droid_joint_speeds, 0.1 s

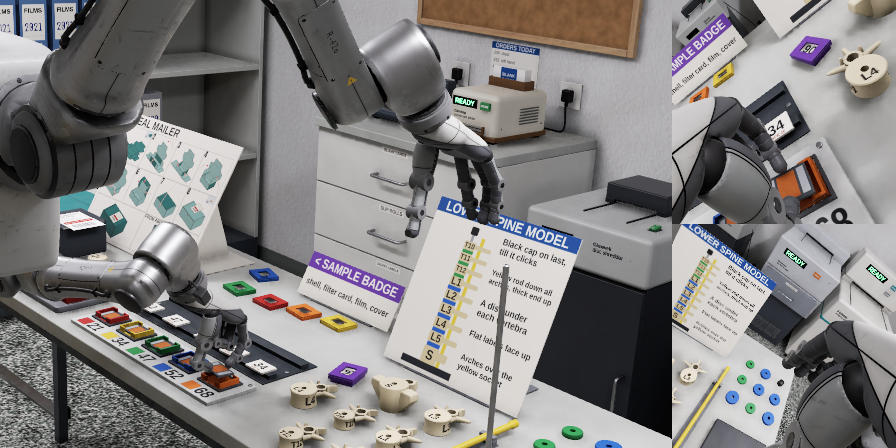R joints 4 139 -22 138 71 -19 68, 486 -427 401, 0 0 -100, 100 0 0, 104, tips 9 -10 133, 25 112 135, 7 113 135, -11 113 131. L joints 24 21 -68 116 -3 -98 79, 461 24 34, -8 1 -100, -99 -8 7, 14, tips 16 -30 123, 19 -71 124, 7 -48 68, -11 -46 61. Torso joints 812. Base. Camera -470 -1332 782, 62 73 -29, 77 -64 5

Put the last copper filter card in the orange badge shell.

[0.01, 0.00, 0.00, 0.01, 0.00, 0.00, 0.01, 0.00, 0.000, 0.000, 0.000, 0.000, 0.000, 0.000, 0.000, 0.000, 0.000, 0.000, 0.000, 0.000, -0.08, 0.05, 0.02, 0.00, -0.05, 0.21, 0.05, 1.00, 0.000, 0.000, 0.000, 0.000, 0.000, 0.000, 0.000, 0.000, 0.000, 0.000, 0.000, 0.000, 0.000, 0.000, 0.000, 0.00]
